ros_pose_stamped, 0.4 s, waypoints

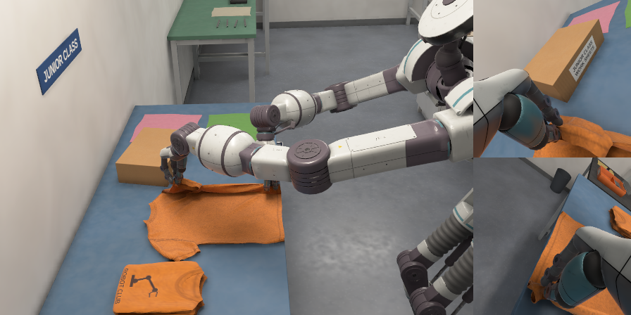R 625 -140 848, -1 -12 -99, 4 99 -12, 0, tips 21 46 154, 34 59 154, 6 59 154. L 966 -123 901, 3 -3 -100, -69 73 -5, 0, tips 21 -47 154, 33 -63 155, 6 -63 154. Base. Camera 687 1425 1892, 3 -86 -51, -100 -2 -4
right_pose: {position: {x: 0.6253, y: -0.1400, z: 0.8482}, orientation: {x: -0.020, y: -0.998, z: 0.061, w: 0.002}}
right_gripper: {position: 0.0000}
right_thumb: {thumb_x: 0.0207, thumb_y: 0.0456, thumb_z: 0.1535}
right_index: {index_x: 0.0336, index_y: 0.0585, index_z: 0.1537}
right_middle: {middle_x: 0.0056, middle_y: 0.0595, middle_z: 0.1538}
left_pose: {position: {x: 0.9657, y: -0.1228, z: 0.9008}, orientation: {x: -0.370, y: 0.929, z: -0.021, w: 0.009}}
left_gripper: {position: 0.0000}
left_thumb: {thumb_x: 0.0205, thumb_y: -0.0468, thumb_z: 0.1536}
left_index: {index_x: 0.0330, index_y: -0.0628, index_z: 0.1551}
left_middle: {middle_x: 0.0061, middle_y: -0.0625, middle_z: 0.1536}
base: {forward: 0.0000, left: 0.0000, turn_left: 0.000}

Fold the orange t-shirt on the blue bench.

right_pose: {position: {x: 0.6248, y: -0.1312, z: 0.8461}, orientation: {x: -0.020, y: -0.996, z: 0.085, w: 0.003}}
right_thumb: {thumb_x: 0.0239, thumb_y: 0.0729, thumb_z: 0.1431}
right_index: {index_x: 0.0281, index_y: 0.0433, index_z: 0.1465}
right_middle: {middle_x: 0.0066, middle_y: 0.0519, middle_z: 0.1497}
left_pose: {position: {x: 0.9654, y: -0.0929, z: 0.8884}, orientation: {x: -0.343, y: 0.939, z: -0.010, w: 0.003}}
left_thumb: {thumb_x: 0.0241, thumb_y: -0.0752, thumb_z: 0.1420}
left_index: {index_x: 0.0283, index_y: -0.0435, index_z: 0.1462}
left_middle: {middle_x: 0.0066, middle_y: -0.0565, middle_z: 0.1506}
base: {forward: 0.0001, left: -0.0002, turn_left: 0.000}
